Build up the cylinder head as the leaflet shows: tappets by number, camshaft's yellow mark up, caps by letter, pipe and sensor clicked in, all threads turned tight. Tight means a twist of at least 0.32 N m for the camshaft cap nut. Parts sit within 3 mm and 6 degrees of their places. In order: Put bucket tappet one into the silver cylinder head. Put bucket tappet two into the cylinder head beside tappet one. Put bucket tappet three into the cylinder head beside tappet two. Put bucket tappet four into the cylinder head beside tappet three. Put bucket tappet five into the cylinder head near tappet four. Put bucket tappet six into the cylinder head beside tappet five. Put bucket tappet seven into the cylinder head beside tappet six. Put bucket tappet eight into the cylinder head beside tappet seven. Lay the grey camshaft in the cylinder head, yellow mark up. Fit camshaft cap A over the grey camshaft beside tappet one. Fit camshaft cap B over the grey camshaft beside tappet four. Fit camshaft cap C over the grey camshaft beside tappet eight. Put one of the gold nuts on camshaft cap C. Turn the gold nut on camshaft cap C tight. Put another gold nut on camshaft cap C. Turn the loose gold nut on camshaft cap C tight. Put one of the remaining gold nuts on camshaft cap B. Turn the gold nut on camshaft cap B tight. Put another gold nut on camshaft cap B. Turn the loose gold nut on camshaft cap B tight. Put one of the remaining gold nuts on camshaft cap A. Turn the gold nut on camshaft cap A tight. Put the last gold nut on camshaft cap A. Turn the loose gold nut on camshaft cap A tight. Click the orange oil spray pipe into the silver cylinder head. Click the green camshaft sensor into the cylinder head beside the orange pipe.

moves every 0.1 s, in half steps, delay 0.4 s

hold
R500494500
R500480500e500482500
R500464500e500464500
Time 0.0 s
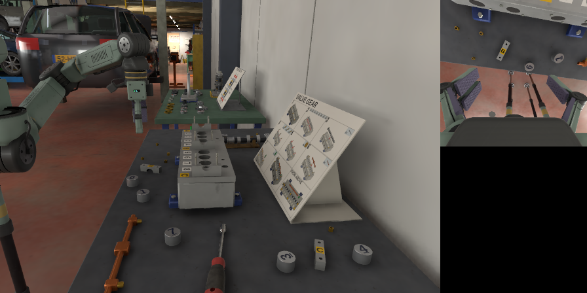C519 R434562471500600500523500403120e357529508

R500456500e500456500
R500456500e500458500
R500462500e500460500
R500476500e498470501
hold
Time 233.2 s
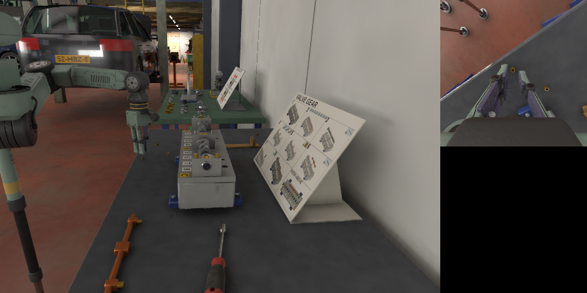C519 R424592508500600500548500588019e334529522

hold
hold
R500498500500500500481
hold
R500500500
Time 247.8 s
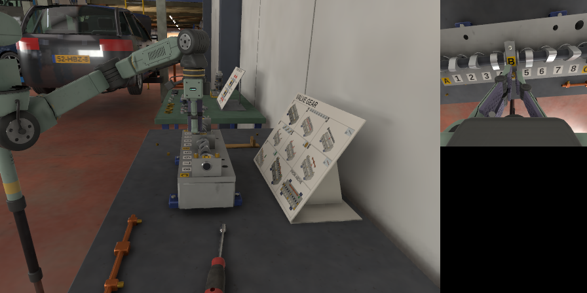C519 R478559465500600500499500400006e403524509

R500500500500492500500
R500500500500452500500
R500500500500410500500
R500500500500390500500
R501500502500384500500
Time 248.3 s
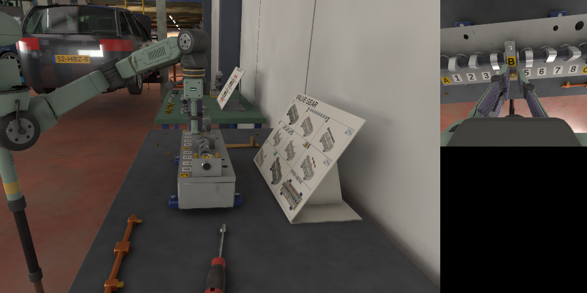C519 R478559465500600500501500400016e403524509

R503498501500386500500e485462490
R500500500500384500500e492478493
R500500500500384500500e497494499
R501500502499384498500e497496499
R501498502499386498500e498498501
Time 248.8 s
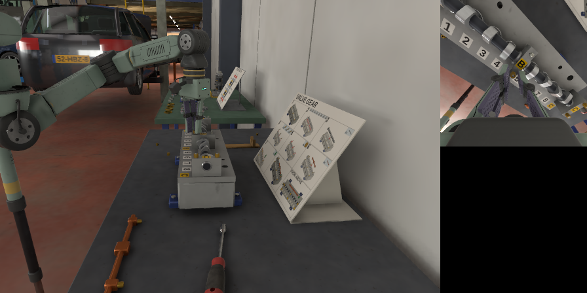C519 R478559465500600500578500438016e401519507

R498500501500384500500e498500501
R498500501498386501500e501504502
R500500500500386500500e498500501
R501500502500388500500e498502501
R498500501500384500500e498500501
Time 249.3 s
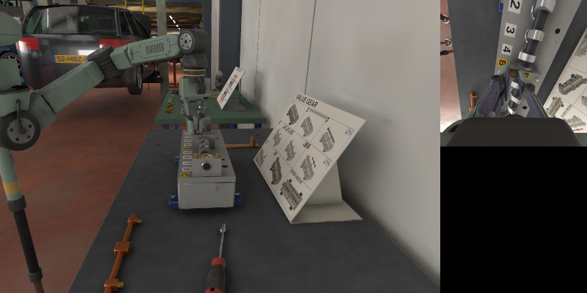C519 R478559465500600500591500541016e399515506

R498500501500384500500e499504503
R500500500500386500500e498498501
R499500498500384500500e500502500
R499500498500384500500
R500500500500386500500e498500501
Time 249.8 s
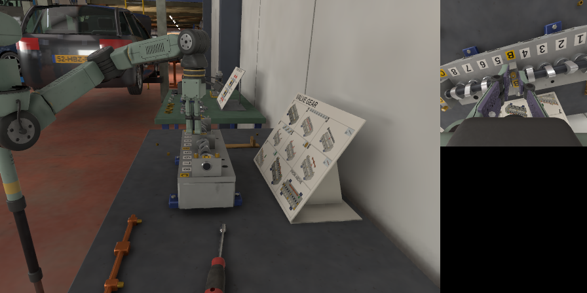C519 R478559465500600500506500600016e399515507

R498498501500386500500e498500501
R499502498500386500500e501504502
R499500498500384500500e499496498
R499500498500386500500e501504502
R500500500500396500500
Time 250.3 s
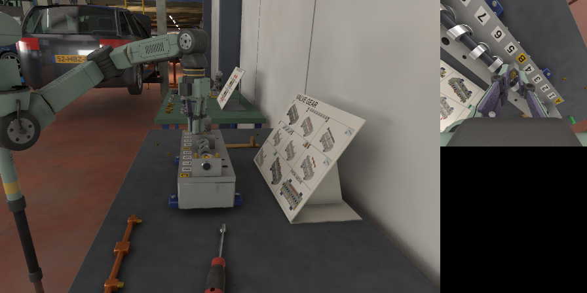C519 R478559465500600500414500552016e399515506

R502500499500434500500e499494498
hold
R500500500500496500500
hold
hold
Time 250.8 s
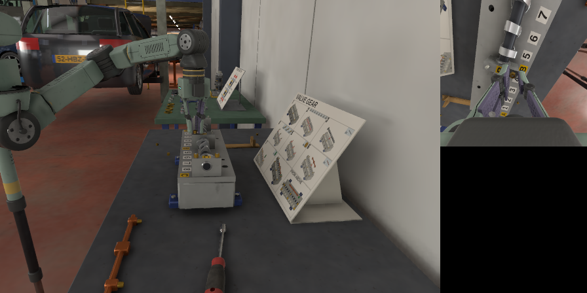C519 R477559465500600500411500454016e399514506

R500500500500502500484
hold
hold
hold
hold
hold
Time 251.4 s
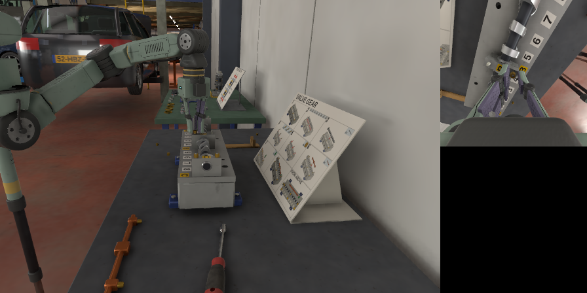C519 R477559465500600500413500450016e399514506

hold
hold
R500500500500506500500
R500500500500548500500
R500500500500592500500
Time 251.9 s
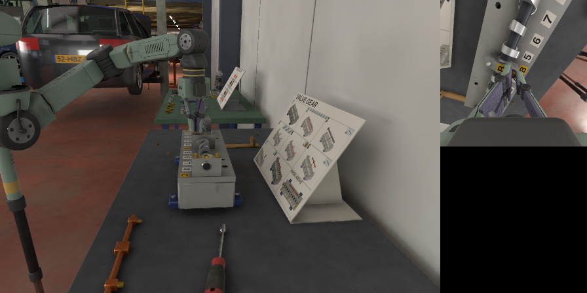C519 R477559465500600501413500451007e399514506

R500500500500612500500
R500500500500612500500
R500500500500612500500
R500500500500614500500
R500500500500616500500e507514501
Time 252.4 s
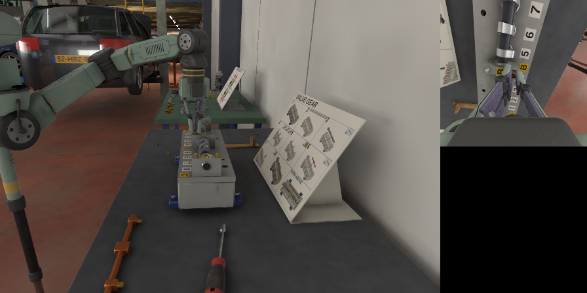C519 R477559465500600500401500485006e400517507

R502500499500614500500e504508500
R502500499500616500500e502500499
R502500499500614500500e499494498
R502500499500616500500
R502500499500614500500e501496497
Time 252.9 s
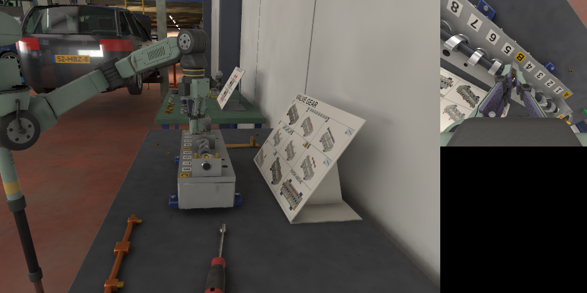C519 R478559465501600500439500580006e402524509

R501500497500616500500
R501500497502612499500e504504500
R501500497500614500500e499494498
R499500498500616500500
R499500498500616500500e500500500
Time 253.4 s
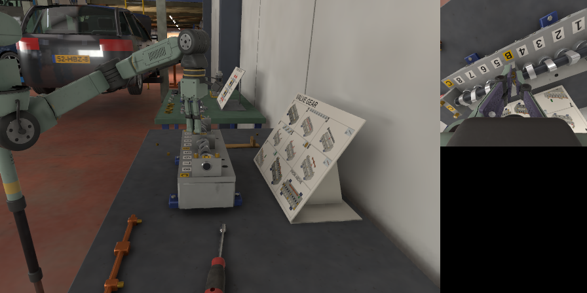C519 R478559466500600500544500590006e403524509

R499500498501614502500e499496498
R499500498500616500500e504506500
R499500498500616500500e499494498
R499500498500614500500
R499500498500614500500e500502500
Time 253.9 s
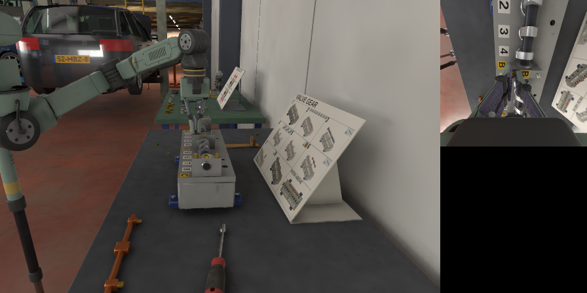C519 R478559465500600500600500503006e403524509

R499500498500616500500e497494499
R497500499502606499500
R499500498502566499500
R500500500
R500500500500504500500
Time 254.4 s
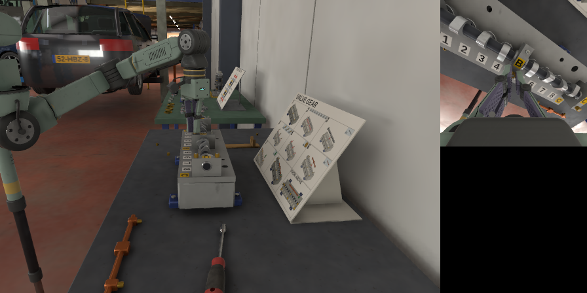C519 R478559465500600500549500413006e403524508

hold
hold
R500500500500498500510
hold
hold
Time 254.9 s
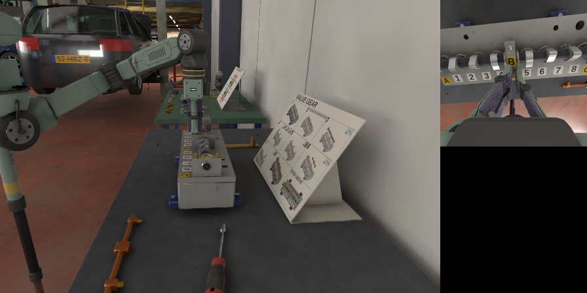C519 R478559465500600500499500400006e404525509

hold
R500500500500492500500
R500500500500452500500
R500500500500410500500
R500500500500390500500
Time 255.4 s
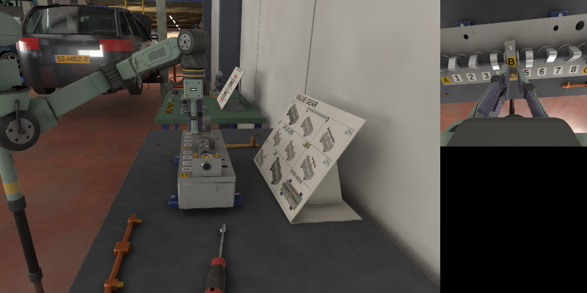C519 R478559465500600500500500400016e404525509

R501500502500384500500
R501500502498382501500
R501500502499388498500
R500500500499388498500
R500500500500384500500e495490498
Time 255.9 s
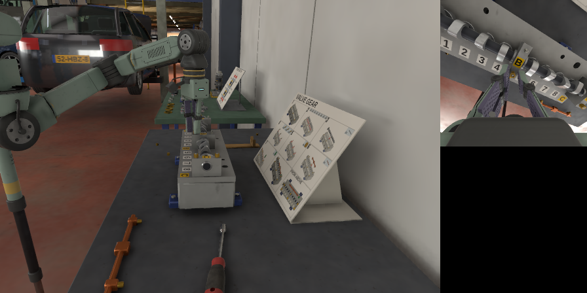C519 R478559465500600501563501423016e402521508

R501498502500386500500e503502501
R501500502500384500500e501504502
R498500501500386500500e498502501
R498500501500386500500e498502501
R500500500500386500500e498500501
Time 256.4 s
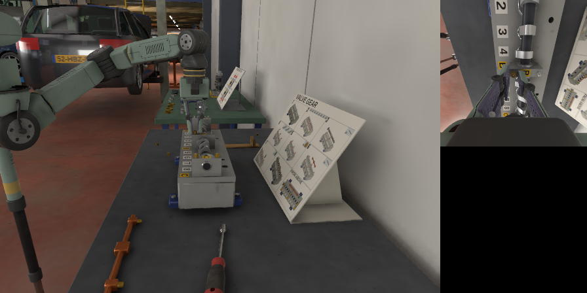C519 R478559465500600500598500520016e399515506

R500500500499386498500e498500501
R498500501500386500500e498500501
R498500501500386500500e501502502
R500500500500384500500
R499500498500384500500e497496499
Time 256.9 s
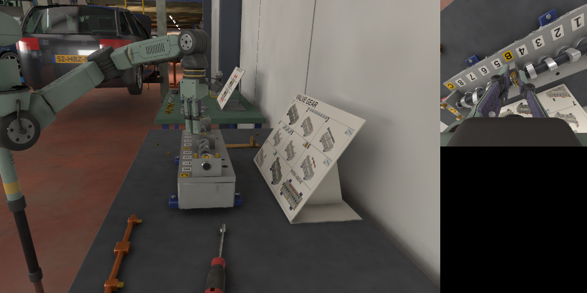C519 R478559465500600500527500596016e399515507

R497498499500388500500e500502500
R499502498500386500500e502508504
R500500500500386500500e500500500
R500500500500386500500e500502500
R500500500500384500500
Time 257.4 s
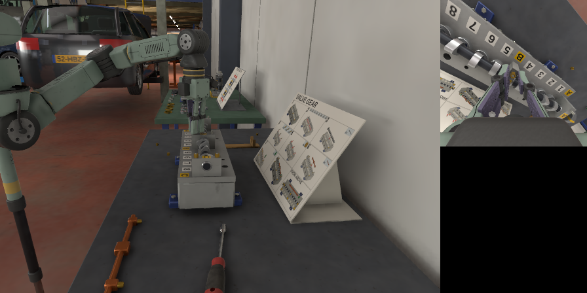C519 R477559465500600500427500569016e399515506

R501500497500396500500e492478493
R499498498500434500500
R500500500
hold
hold
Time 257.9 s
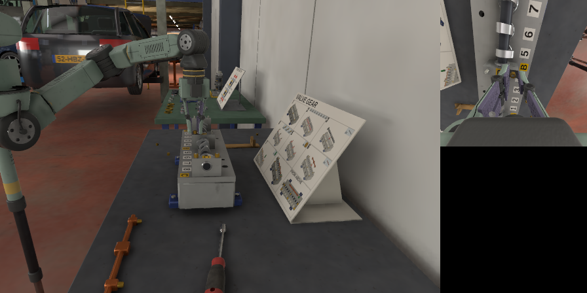C519 R477559465500600500405500468016e399514506

R500500500500500500484
hold
hold
hold
hold
hold
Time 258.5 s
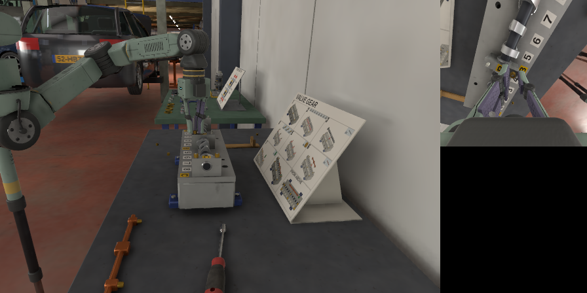C519 R477559465500600500413500450016e398512505

hold
hold
R500498500500508500500
R500498500500548500500
R500500500500592500500
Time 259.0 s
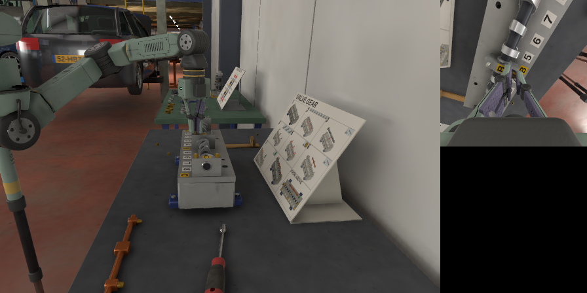C519 R477559465500600500413500450007e398512505

R500500500500612500500
R500500500500614500500
R500500500500614500500
R500498500500616500500
R500498500500614500500e514536506
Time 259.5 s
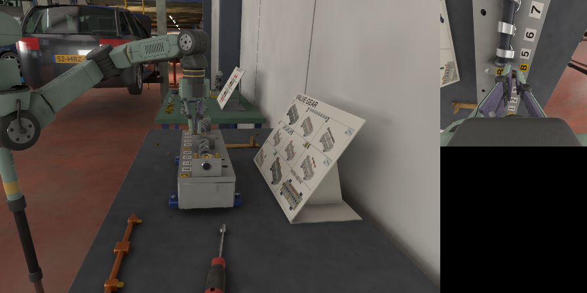C519 R477559465500600500401500484006e399515507

R500500500500614500500e508518503
R502500499500614500500e502502499
R502500499500612500500
R502500499500616500500e500498500
R502500499500616500500
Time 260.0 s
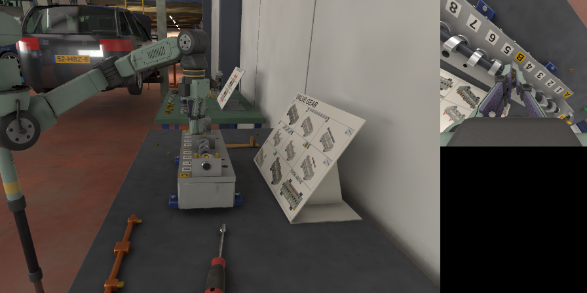C519 R478559465500600501441500580006e403524509

R501500497500614500500e499494498
R501500497501616502500e498492496
R501500497500616500500
R499500498500614500500e500498500
R499500498500614500500
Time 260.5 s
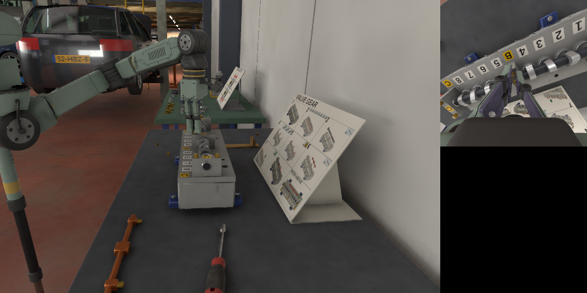C519 R478559466501600500543500590006e403525509

R499500498500614500500e501494497
R499500498501614502500e501496497
R499500498501614502500
R499500498500614500500e499494498
R499500498500616500500
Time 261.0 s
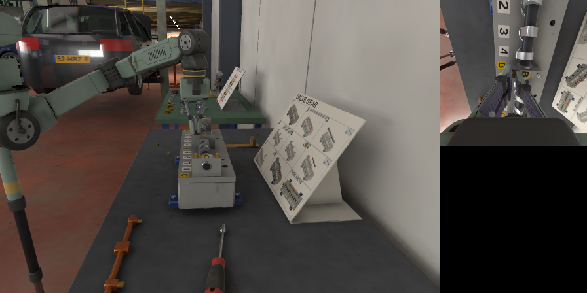C519 R478559465501600500600499503006e403525509

R499500498500614500500e500502500
R497500499500606500500e497494499
R499500498500564500500
R500498500500524500500
hold
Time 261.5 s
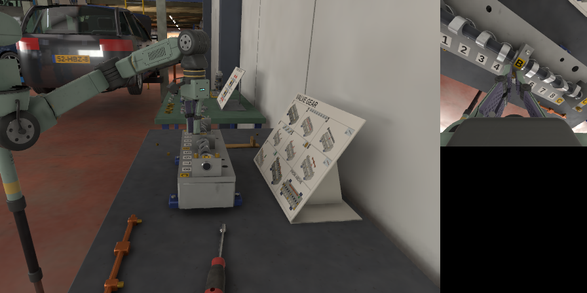C519 R478559465500600500549500413006e403525509

hold
hold
hold
hold
hold
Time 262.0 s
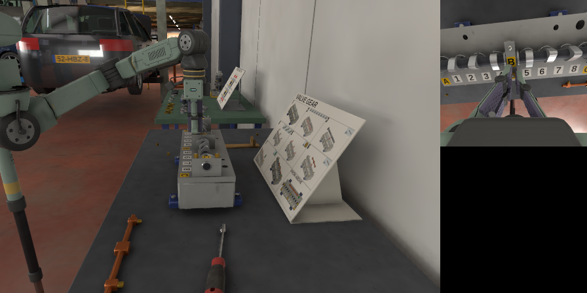C519 R478559465500600500499500400006e403524509

hold
R500498500500500500510
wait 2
R500500500
R500500500500474500500
R500500500500430500500
R501500502500402500500
R502500504500390500500
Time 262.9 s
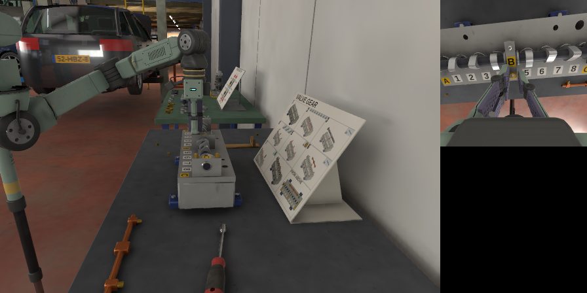C519 R478559465500600500499500400016e403524508

R502500504500388500500e486464491
R501500502500390500500
R499498503500388500500e495490498
R499498503500392500500
R499502503500388500500e496500502
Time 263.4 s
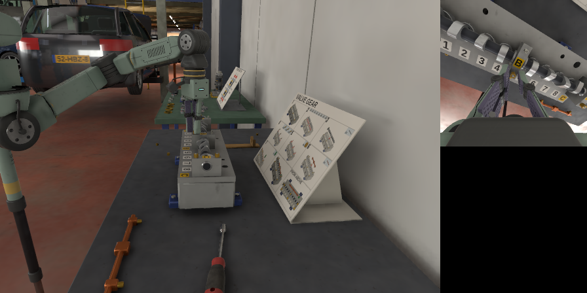C519 R478559465500600500561500421016e401520508

R496500502499392498500e496502505
R496500500499392498500e497508506
R496500500500392500500e496500502
R495500498500390500500e501504502
R496498497500390500500
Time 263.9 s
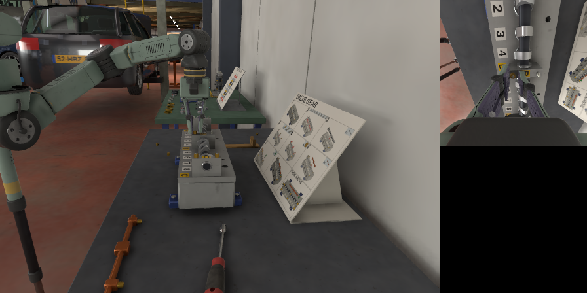C519 R478559466500600500599500514016e399515506

R498500496498388501500e497496499
R498500496500390500500e501504502
R500502496500392500500e503504501
R499500494500390500500e502500499
R500500496500392500500e502500499
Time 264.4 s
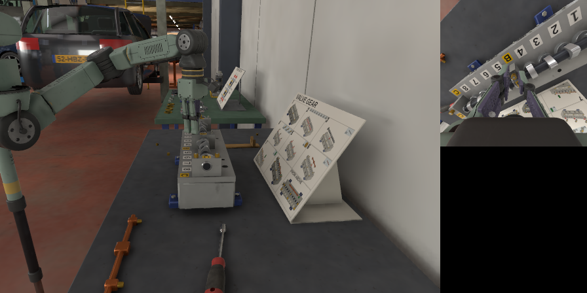C519 R477559466500600500538500593016e398515507

R502500495500390500500e504502498
R504500495500412500500
R504500498500458500500
R500498500
hold
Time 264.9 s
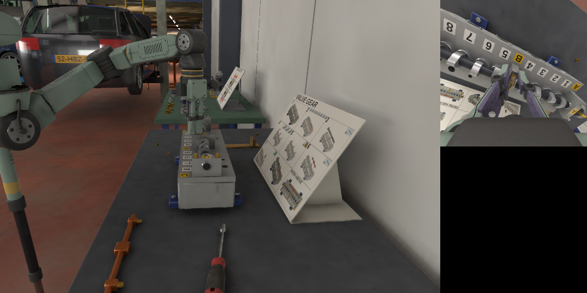C519 R476559464500600500440500580016e399515507

hold
hold
hold
R500502500
hold
R500502500
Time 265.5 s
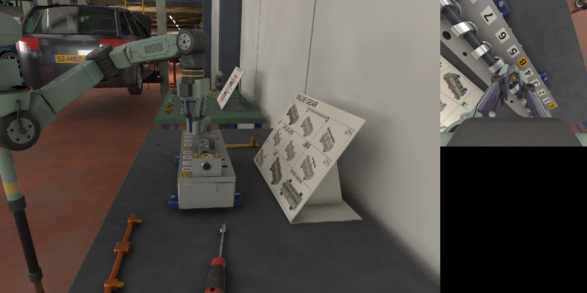C519 R477559464500600500414500550016e399514506

hold
hold
R500500500500500500484
hold
hold
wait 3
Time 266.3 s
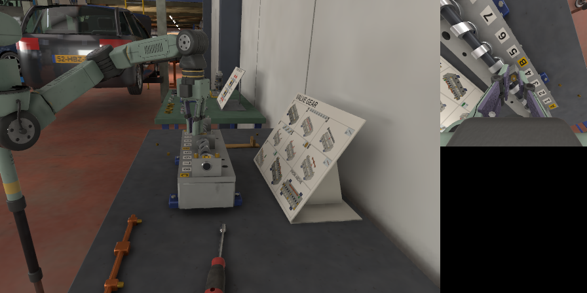C519 R477559464500600500414500550015e399514506

hold
hold
R500500500500508500500
R498500501500548500500
R496500505500590500500
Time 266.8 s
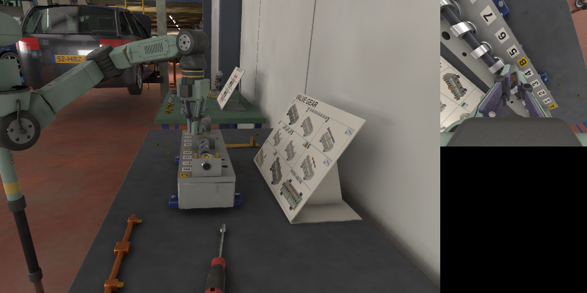C519 R477559464500600500414500550009e399514506

R496500505500610500500
R498500505500614500500
R498500505500612500500
R501500506500614500500
R501500506500616500500e504510503
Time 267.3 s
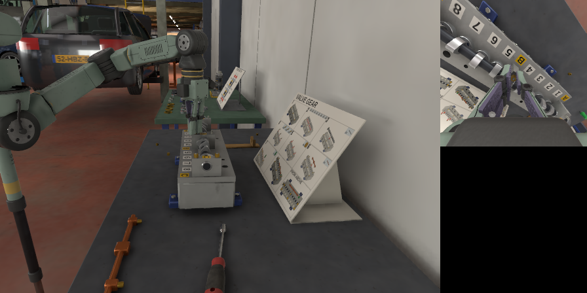C519 R476559464500600500437500578009e400518508

R503500505500612500500
R505500504500612500500e499494498
R504500503500614500500
R505500502502614499500e501496497
R506500499500616500500e500492496
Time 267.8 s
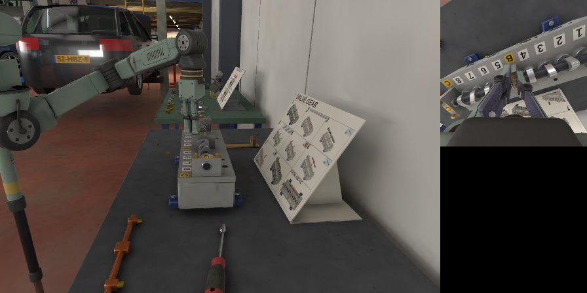C519 R476559466500600500539500592009e402525510

R506500499500614500500
R505500497500616500500e505500497
R505500497500616500500e503494496
R504500495500616500500
R503500494500612500500e505500497
